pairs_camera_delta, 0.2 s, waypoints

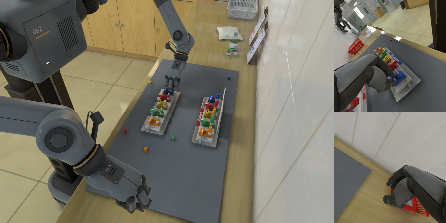R -84 194 527, 1 72 69, 93 25 -28, 28, tips 17 24 123, 25 68 125, 6 69 124, -13 40 67. L 21 -118 1112, 0 72 69, 44 -62 65, 4, tips 17 -37 123, 24 -57 124, 6 -58 124, -14 -43 56. Base. Camera 755, 0 -72 -69

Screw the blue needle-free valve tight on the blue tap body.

R: position x=+0 y=+0 z=+0 rotation rx=+0.1 ry=+0.0 rz=+0.0 grip=+1 thumb thumb_x=+0 thumb_y=+0 thumb_z=+0 index index_x=+0 index_y=+0 index_z=+0 middle middle_x=+0 middle_y=+0 middle_z=+0 ring ring_x=+0 ring_y=+0 ring_z=+0 | L: position x=+2 y=+1 z=-1 rotation rx=+0.0 ry=+19.6 rz=+18.6 grip=-4 thumb thumb_x=+3 thumb_y=-28 thumb_z=-13 index index_x=-1 index_y=+14 index_z=-6 middle middle_x=+0 middle_y=+13 middle_z=-7 ring ring_x=+0 ring_y=+0 ring_z=+0 | base forward=+0 left=+0 turn_left=+0.0
